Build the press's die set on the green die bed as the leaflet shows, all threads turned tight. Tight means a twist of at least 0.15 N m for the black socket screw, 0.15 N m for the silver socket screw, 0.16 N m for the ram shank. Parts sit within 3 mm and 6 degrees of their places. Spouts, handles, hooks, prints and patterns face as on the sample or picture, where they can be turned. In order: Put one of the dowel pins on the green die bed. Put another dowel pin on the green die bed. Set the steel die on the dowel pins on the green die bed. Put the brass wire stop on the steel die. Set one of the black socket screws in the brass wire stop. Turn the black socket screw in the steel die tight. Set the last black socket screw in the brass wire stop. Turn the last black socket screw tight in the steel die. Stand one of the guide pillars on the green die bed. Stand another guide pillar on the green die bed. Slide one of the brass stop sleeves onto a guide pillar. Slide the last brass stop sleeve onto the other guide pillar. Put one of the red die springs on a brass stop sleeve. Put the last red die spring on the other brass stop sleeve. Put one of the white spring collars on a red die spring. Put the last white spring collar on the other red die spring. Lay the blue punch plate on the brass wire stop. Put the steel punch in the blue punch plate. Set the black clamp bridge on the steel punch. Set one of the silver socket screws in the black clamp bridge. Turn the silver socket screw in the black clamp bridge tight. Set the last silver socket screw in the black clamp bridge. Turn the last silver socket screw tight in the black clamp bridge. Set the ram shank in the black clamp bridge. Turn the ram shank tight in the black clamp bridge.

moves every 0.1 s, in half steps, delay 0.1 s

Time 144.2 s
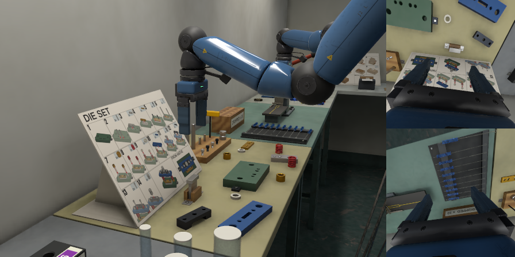C514 R601567679500600500458500409094e629505605 L501567500500600500458500409094e567530461

hold
R500494500 L500494500
R500480500e500482500 L500482500e500482500
R500468500e500466500 L502470499e502468499
R502468499e500464500 L502468499e502466499
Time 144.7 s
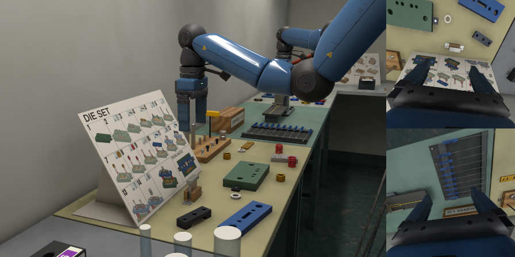C514 R601564680500600500458500409094e629504605 L501564500500600500458500409094e567528461

R501480497e500478500 L502480499e500478500
hold
hold
hold
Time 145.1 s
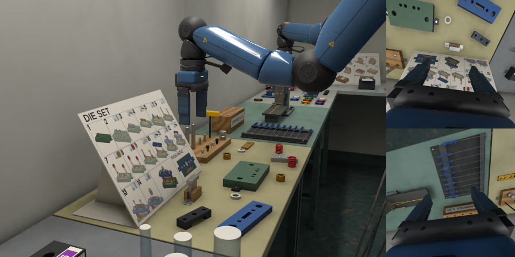C514 R601560679500600500458500409094e629498605 L501560499500600500458500409094e567523461

hold
hold
B501497503
R502498499 B505489512
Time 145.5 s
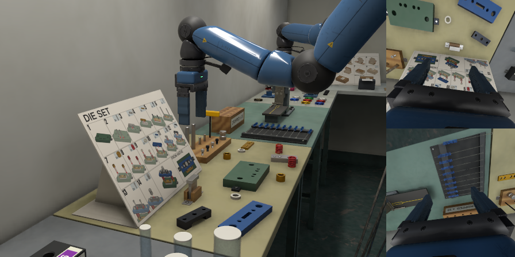C514 R601560679500600500458500409094e629499605 L501560500500600500458500409094e567524461

L500498500 B511476525
B517463538
B521454547
B524449553
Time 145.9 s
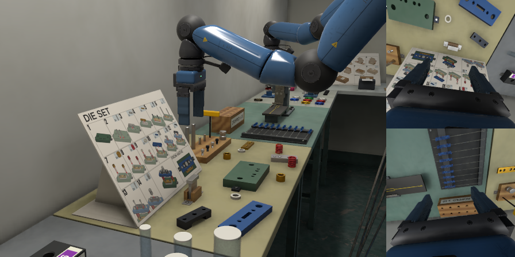C514 R583559686500600501467501406094e620499613 L500560498500600501467501406094e569523465

B525448554
B524451552
B521457546
B516467537
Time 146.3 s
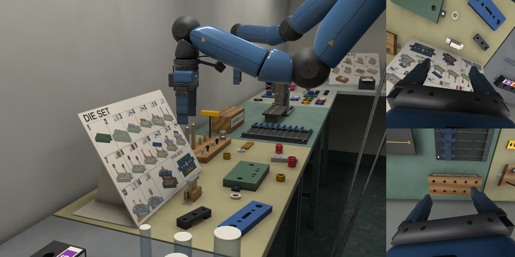C514 R548561700500600500483500402094e597499632 L496560500500600500483500402094e570523478

B510479524
B504491510
hold
hold
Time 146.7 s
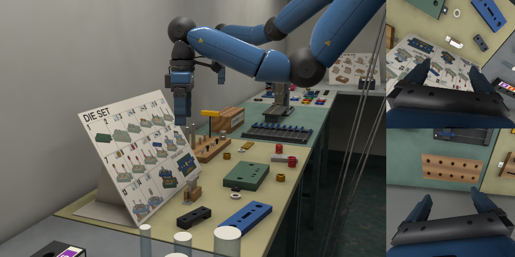C514 R534561702500600500489500401094e584499638 L494560500500600500489500401094e570523483

hold
hold
hold
hold
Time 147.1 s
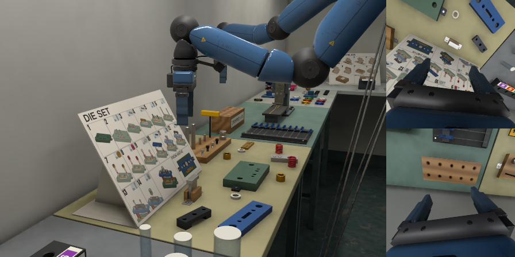C514 R535560700500600500489500401094e585499638 L496560498500600500489500401094e570523482

hold
hold
hold
R494496471500514500460 L504508479
